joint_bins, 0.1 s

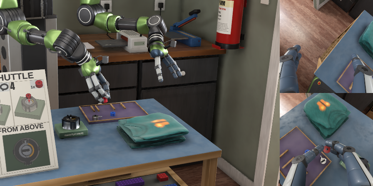R joints -12 9 83 44 -78 52, 590 -19 971, 53 21 -82, 52 -85 11, 9, tips 0 -15 145, 12 5 146, -12 17 147. L joints 24 -5 99 50 -70 70, 545 320 984, 53 11 -84, 36 -93 10, 126, tips 0 75 145, 12 -74 147, -12 -74 147. Torso joints 814. Base. Camera 1860 -840 1497, -75 58 -32, 60 80 3

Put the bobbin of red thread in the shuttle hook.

136 126 131 125 127 128 0 128 128 128 128 128 128 128 128 128 128 128 128 128 128 128 255 128 128 128 128 128 128 128 128 128 128 128 128 128
